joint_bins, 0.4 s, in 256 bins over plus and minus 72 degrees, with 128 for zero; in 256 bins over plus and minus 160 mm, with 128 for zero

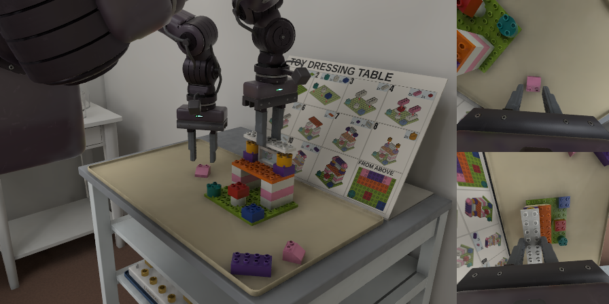R joints 113 5 -123 77 -64 29 74, 545 -23 138, 0 1 -100, -100 4 0, 31. L joints 106 28 -126 94 -61 11 13, 504 154 53, 0 0 -100, -62 79 0, 37. Torso joints 685. Base. Camera -60 -610 422, 60 72 -35, 77 -64 0

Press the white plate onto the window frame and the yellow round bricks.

127 128 128 128 129 127 128 0 128 128 128 128 128 128 128 87 128 128 128 128
